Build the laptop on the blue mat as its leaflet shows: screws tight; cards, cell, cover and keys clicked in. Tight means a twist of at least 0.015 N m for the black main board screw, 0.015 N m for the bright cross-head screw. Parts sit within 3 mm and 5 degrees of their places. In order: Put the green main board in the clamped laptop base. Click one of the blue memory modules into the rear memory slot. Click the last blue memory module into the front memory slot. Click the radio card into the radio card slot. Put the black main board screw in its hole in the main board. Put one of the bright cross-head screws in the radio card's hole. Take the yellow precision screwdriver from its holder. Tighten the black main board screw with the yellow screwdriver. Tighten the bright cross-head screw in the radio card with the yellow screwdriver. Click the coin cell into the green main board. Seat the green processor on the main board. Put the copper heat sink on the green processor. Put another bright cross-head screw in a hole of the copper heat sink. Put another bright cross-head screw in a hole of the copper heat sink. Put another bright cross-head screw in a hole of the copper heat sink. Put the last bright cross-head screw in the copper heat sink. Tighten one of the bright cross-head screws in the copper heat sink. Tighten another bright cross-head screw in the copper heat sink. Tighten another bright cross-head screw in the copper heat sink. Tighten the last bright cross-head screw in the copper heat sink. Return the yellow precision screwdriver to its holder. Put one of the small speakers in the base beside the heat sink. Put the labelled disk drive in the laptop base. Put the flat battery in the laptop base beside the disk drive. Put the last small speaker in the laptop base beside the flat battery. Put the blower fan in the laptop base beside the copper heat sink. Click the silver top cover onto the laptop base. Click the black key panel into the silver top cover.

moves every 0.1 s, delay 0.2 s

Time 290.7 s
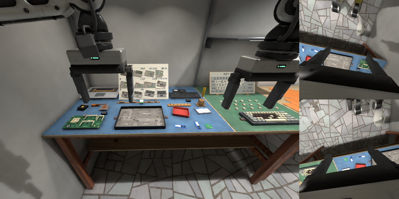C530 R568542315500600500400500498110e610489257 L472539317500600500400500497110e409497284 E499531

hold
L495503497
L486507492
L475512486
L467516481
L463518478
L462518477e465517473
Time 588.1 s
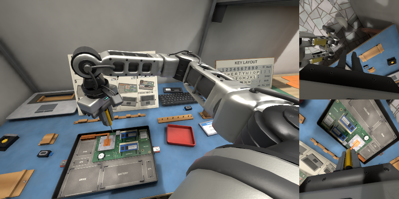C539 R463578317500600500451500413016e530537341 L405559234500600500425500566016e390520165 E461539

R500502500499560500500
R500502500500560500500
R500502499500560500500
R500502500500560500500
R500502500500560500500
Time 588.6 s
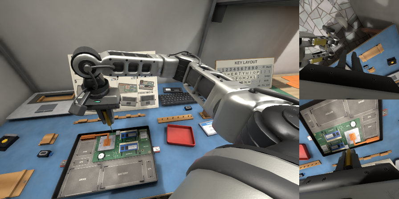C539 R463578317500600500400500503016e530537341 L405559234500600500425500566016e390520165 E461539

R500502500500560500500
R500502500500560500500e500498500
R500502500500561500500
R500502500500561501500
R500502500500560501500
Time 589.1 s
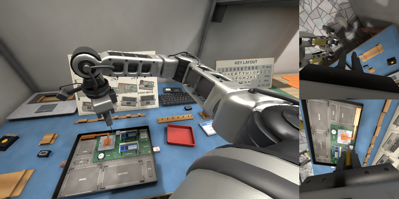C539 R463578317501600500459500591016e529537341 L405559234500600500425500566016e390520165 E461539

R499501500500560500500
R499501500500560500500
R499501500500560500500
R500501500500560500500
R500501500500560500500
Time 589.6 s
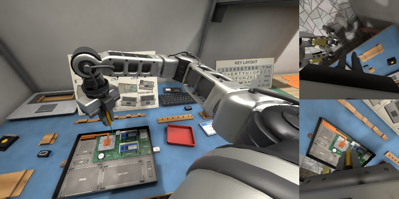C539 R463578317500600500565500576016e530538341 L405559234500600500425500566016e390520165 E461539

R500501500501556500500
R500498500500535500500e499493500
R500495501500508500500e502489501
R500495501500477500500e502489501
R500498500500453500500e502493501
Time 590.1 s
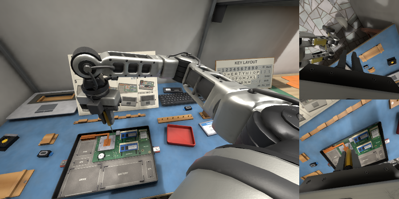C539 R463578317500600500600500492016e530537341 L405559234500600500425500566016e390520165 E461539

R500500500500443500500
R500499500500441500500
R500500500500440500500
R500500500500440500500
R500500500500440500500
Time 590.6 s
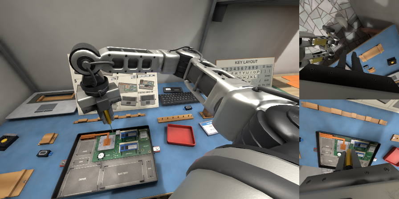C539 R463576317500600500584500554016e530534342 L405559234500600500425500566016e390520165 E461539

R500500500500440500500
R500500500500440500500
R500500500500441500500
R500500500500441500500
R500500500500440500500e500497500
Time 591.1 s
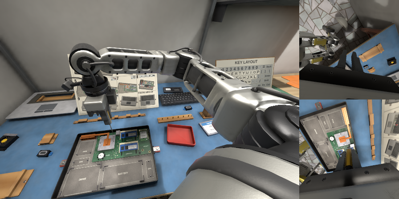C539 R463576317500600500477500597016e530535341 L405559234500600500425500566016e390520165 E461539

R500500500500440500500
R500500500500440500500
R500500500499440500500
R500500500500440500500
R500500500500441500500
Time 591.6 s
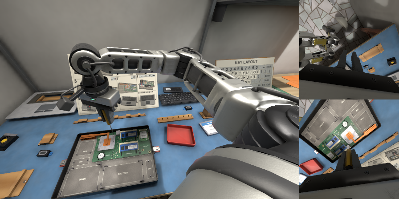C539 R463576317500600500405500532016e530534342 L405559234500600500425500566016e390520165 E461539

R500500500500441500500
R500500500500440500500
R500500500500444500500
R500500500500465500500
R500500500500487500500
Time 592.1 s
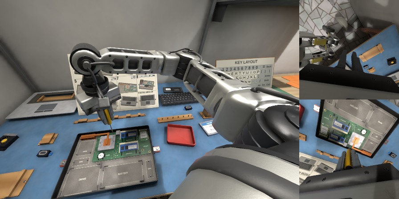C539 R463576317500600500438500421016e530535341 L405559234500600500425500566016e390520165 E461539

hold
hold
R500503500
R500506500500504500500
R500505500500525500500
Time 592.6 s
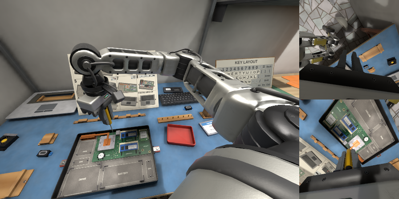C539 R463576317500600500466500406016e530535341 L405559234500600500425500566016e390520165 E461539

R500502500500547500500e500496500
R500502500500558499500
R500502500500560500500
R500502500500560500500
R500502500499560500500
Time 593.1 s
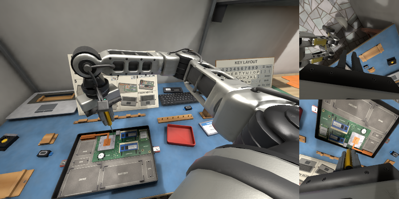C539 R463578317500600500420500440016e530535342 L405559234500600500425500566016e390520165 E461539

R500502500499560500500
R500502499500560500500
R500502499500560500500
R500502500500560500500
R500502500500560500500
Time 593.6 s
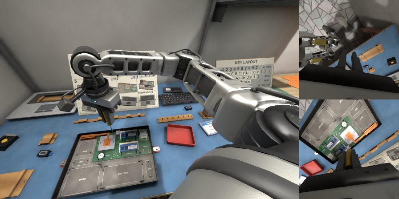C539 R463578317500600500411500546016e530535342 L405559234500600500425500566016e390520165 E461539

R500502500500561501500
R500502500500561501500
R499502500500560500500
R499502500500560500500
R500502500500560500500
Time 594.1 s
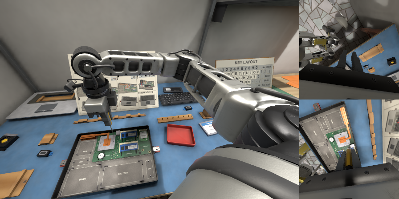C539 R463578317500600500503500600016e530536342 L405559234500600500425500566016e390520165 E461539

R500502500500560501500
R500502500500560500500
R499502500500560500500
R499501501500561500500e500497500
R500501501500561500500
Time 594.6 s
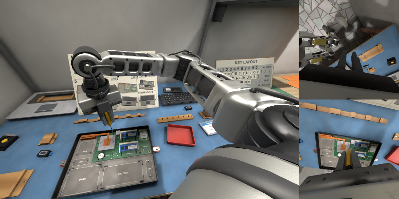C539 R463578317500600500586500552016e530537342 L405559234500600500425500566016e390520165 E461539

R500501501500556500500
R500498500501535500500
R500495500501508499500
R500495500500477500500
R500498500500453500500
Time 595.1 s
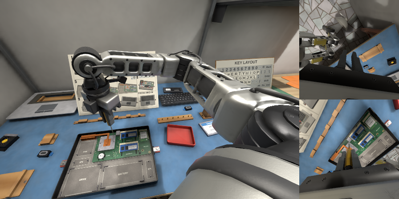C539 R463578317500600499587500451016e530536342 L405559234500600500425500566016e390520165 E461539

R500500500500442500500
R500500500500441500500
R500500500500441500500
R500500500500440500500
R500500500500440500500
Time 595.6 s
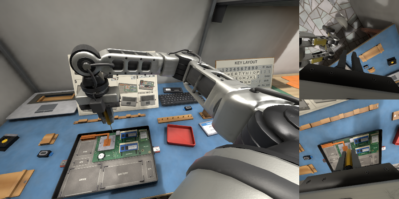C539 R463577317500600500597500524016e530536341 L405559234500600500425500566016e390520165 E461539

R500500500500441501500
R500500500500441501500
R500500500500440500500
R500500500500440500500
R500500500500440500500
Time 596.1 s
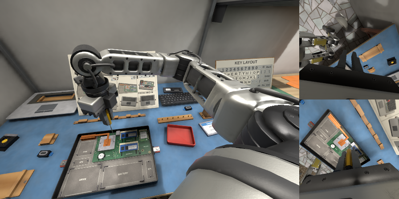C539 R463577317500600500532500595016e530536341 L405559234500600500425500566016e390520165 E461539

R500500500500441500500
R500500500500441500500
R500500500500440500500
R500500500500440500500e500497500
R500500500500440500500
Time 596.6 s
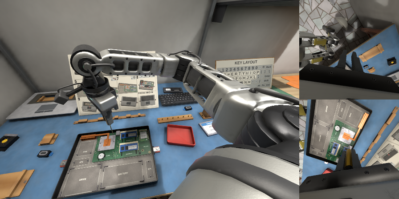C539 R463577317500600500421500562016e530537341 L405559234500600500425500566016e390520165 E461539

R500500500500441500500
R500500500500441500500
R500499500500440500500
R500500500500440500500
R500500500500444500500
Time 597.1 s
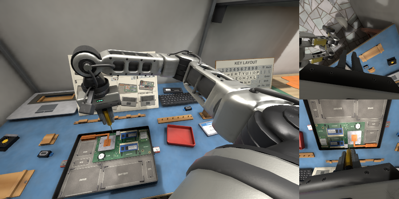C539 R463578317500600500410500456016e530537341 L405560234500600500425500566016e390520165 E461539

R500500500501465500500
hold
R500500500500498500500
hold
hold
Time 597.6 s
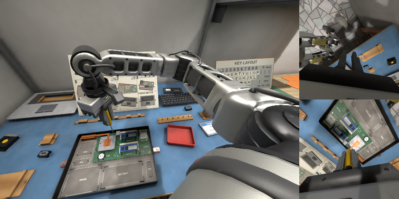C539 R463578317500600500465500406016e530537341 L405560234500600500425500566016e390520165 E461539

R500503500
R500506500500504500500
R500505500500525500500
R500502500500547500500
R500502500500557500500
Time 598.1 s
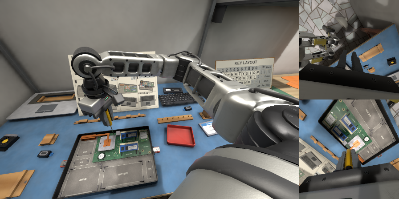C539 R463578317500600500465500406016e530537341 L405560234500600500425500566016e390520165 E461539

R500502500500560500500
R500502500500560500500e499498500
R500502500499560500500
R500502500499561500500
R500502500500561500500
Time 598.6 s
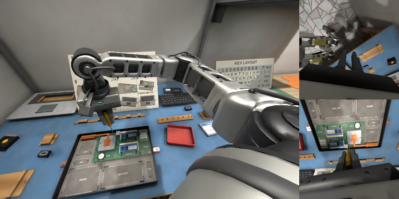C539 R463578317500600501402500480016e530537341 L405559234500600500425500566016e390520165 E461539

R500502499500560500500
R500502499500560500500
R500502500500560501500
R500502500500560501500
R499502500500560500500
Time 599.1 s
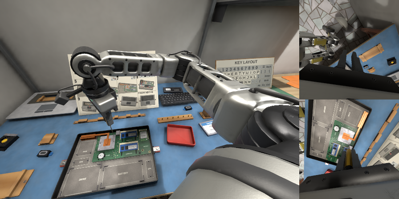C539 R463578317500600500440500580016e530537341 L405559234500600500425500566016e390520165 E461539

R499502500500560500500
R499502500500560500500
R500502500500560501500
R500502500500561500500
R499502500501561500500
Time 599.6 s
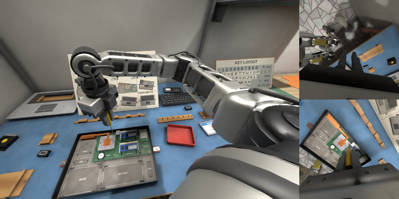C539 R463578317501600500545500589016e529537341 L405559234500600500425500566016e390520165 E461539

R499502500501560500500
R500502501500560500500
R500502501500560500500e501499500
R500501501500556500500
R500498500501536500500
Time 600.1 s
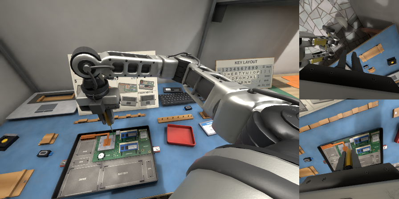C539 R463578317500600500600500498016e529538341 L405559234500600500425500566016e390520165 E461539

R500495500501509500500e501490501
R500495500500477500500e501486501
R500498500500453500500e502490501
R500500500500443500500
R500500500500441500500
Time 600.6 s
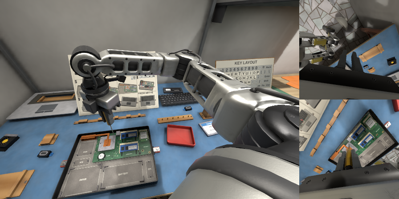C539 R463578317500600500588500453016e530535341 L405560234500600500425500566016e390520165 E461539

R500500500500440500500
R500500500500440500500
R500500500500441500500
R500500500500441500500
R500500500500440500500
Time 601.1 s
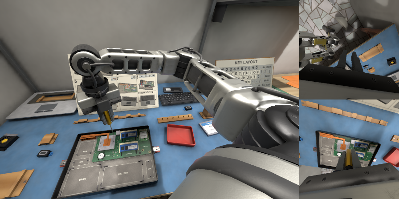C539 R463577317500600500577500564016e530534342 L405559234500600500425500566016e390520165 E461539

R500500500500440500500
R500500500500440500500
R500500500500441500500
R500500500500441500500
R500500500500440500500
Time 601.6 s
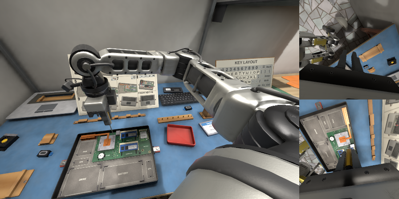C539 R463577317500600500476500597016e530535341 L405559234500600500425500566016e390520165 E461539

R500500500500440500500
R500500500500440500500
R500500500500441500500e500496500
R500500500500441500500
R500499500500440500500
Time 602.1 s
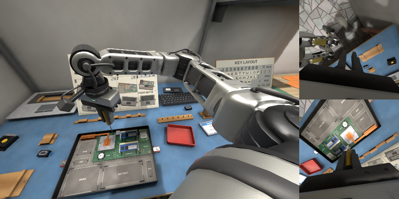C539 R463577317500600500402500521016e530536341 L405559234500600500425500566016e390520165 E461539

R500500500500440500500
R500500500500440499500
R500500500500445499500
R500500500500465500500
hold
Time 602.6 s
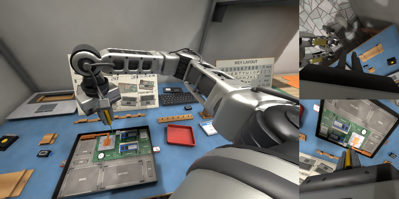C539 R463577317500600500430500429016e530535341 L405559234500600500425500566016e390520165 E461539

hold
R500500500500500500500
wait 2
R500503500
R500506500500504500500
R500505500500525500500
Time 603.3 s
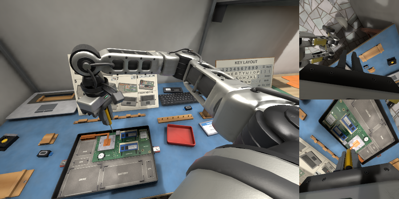C539 R463577317500600500466500406016e530535341 L405559234500600500425500566016e390520165 E461539

R501502500500547500500
R500502500500557500500
R500502500499560500500
R500502500499560500500
R500502500500560500500
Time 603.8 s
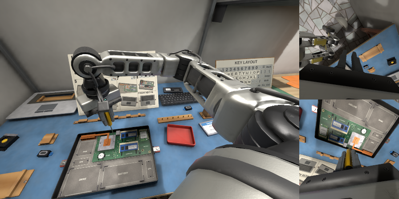C539 R463578317500600500427500432016e530536342 L405559234500600500425500566016e390520165 E461539

R500502500500560500500
R500502500500560500500e500497500
R500502500500561500500
R500502500500561500500
R500502500500560501500
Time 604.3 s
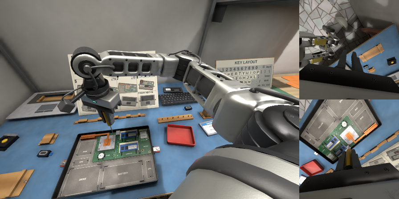C539 R463578317500600500411500546016e530536341 L405559234500600500425500566016e390520165 E461539

R500502500500560501500
R499502500500560500500
R499502500500560500500
R499502500500560500500
R500502500500561501500
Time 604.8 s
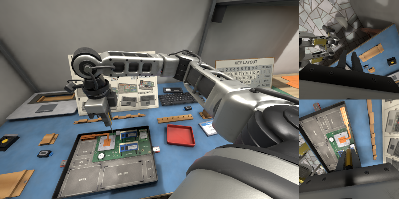C539 R463579317500600500502500600016e530536341 L405559234500600500425500566016e390520165 E461539

R500502500500561500500
R500502500500560500500
R500502500500560500500
R500502501500560500500
R500502501500560500500e500498500
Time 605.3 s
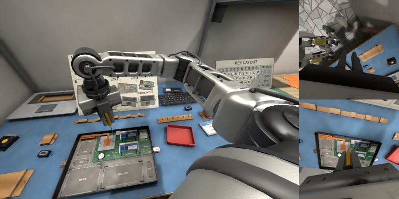C539 R463579317500600500591500541016e530537341 L405559234500600500425500566016e390520165 E461539

R500501501500556499500
R500498500501536499500
R500496500501510500500
R500496500500477500500
R500498500500453500500
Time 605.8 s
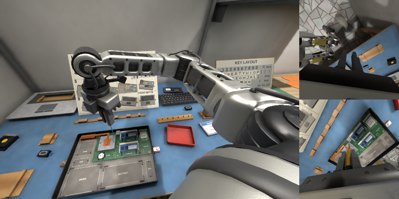C539 R463578317500600499587500451016e530536341 L405559234500600500425500566016e390520165 E461539

R500499500500443500500
R500499500500441500500
R500500500500440500500
R499500500500440500500
R500500500500441500500
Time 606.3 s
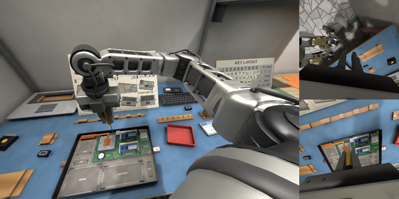C539 R463577317500600500599500513016e530536341 L405559234500600500425500566016e390520165 E461539

R500500500500441500500
R500500500500440501500
R500500500500440500500
R500500500500441500500
R500500500500441500500
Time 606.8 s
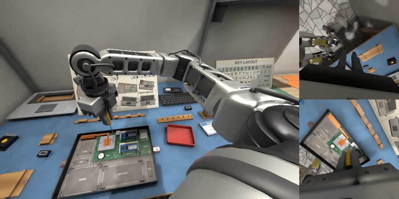C539 R463577317500600500532500595016e530536341 L405559234500600500425500566016e390520165 E461539

R500500500500440500500
R500500500500440500500e500496500
R500500500500440500500
R500500500500440500500
R500500500500441500500
